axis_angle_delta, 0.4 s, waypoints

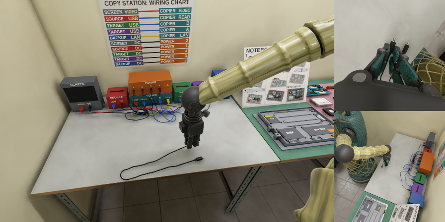R 519 -267 864, 0 -7 -100, -100 -2 0, 11. Base. Head -18 40. Camera 130 -27 1412, 73 -24 -64, -31 -95 0

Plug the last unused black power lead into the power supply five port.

position: 9.1 -0.1 3.2; rotation: -0.01 0.01 1.00 26.0; gripper: 0.8
base: 0.0 0.0 0.0
